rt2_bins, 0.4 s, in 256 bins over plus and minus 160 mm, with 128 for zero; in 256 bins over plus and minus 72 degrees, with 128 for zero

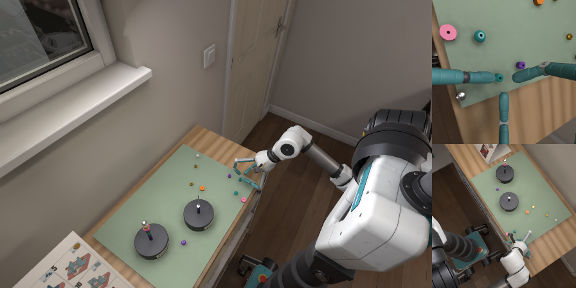R 378 -192 891, 46 22 -86, 76 -60 26, 27, tips 0 -20 167, 17 10 167, -17 10 167. Camera 155 366 1763, 35 -56 -75, -82 -57 4

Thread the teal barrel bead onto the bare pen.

0 131 130 126 128 128 128 215 128 128 128 128 128 128 128 128 128
